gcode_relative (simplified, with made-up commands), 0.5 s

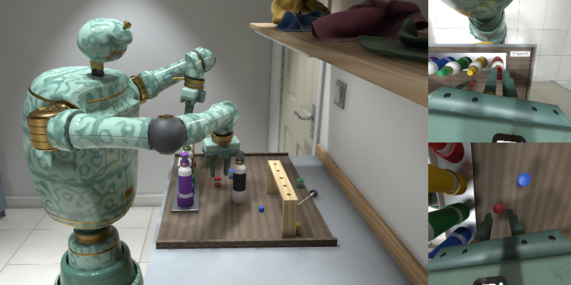R 443 76 63, -10 18 -98, 87 50 0, 34. L 304 177 202, -20 -1 -98, -4 100 -1, 13. Base. Camera 715 -1080 570, -23 92 -32, 97 24 0

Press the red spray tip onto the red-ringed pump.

T1 G91 G1 X-0.1 Y1.0 Z-5.7 A-0.2 B0.0 C0.3 S34.0
T2 G91 G1 X-0.3 Y-0.1 Z-3.2 A0.0 B0.0 C-0.3 S0.0
